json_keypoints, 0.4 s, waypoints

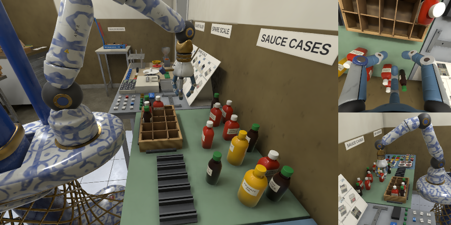R 502 -9 167, 0 -1 -100, 65 76 0, 38, tips 0 -27 147, 23 13 146, -24 14 147. Base. Camera 180 -561 465, 36 77 -53, 91 -42 0
{"arm": {"points": [501.8, -8.5, 287.2, 483.3, -31.4, 167.3, 520.8, 12.7, 167.1], "thumb": [0.0, -26.7, 146.8], "index": [23.3, 13.3, 146.5], "middle": [-23.6, 13.6, 147.0]}, "base": [0.0, 0.0, 0.000]}

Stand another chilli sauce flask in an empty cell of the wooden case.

{"arm": {"points": [642.5, -75.2, 269.4, 626.1, -99.5, 149.4, 660.2, -51.8, 149.4], "thumb": [0.0, -26.0, 146.7], "index": [23.0, 13.0, 146.4], "middle": [-23.3, 13.4, 147.0]}, "base": [-0.1, 0.0, 0.000]}
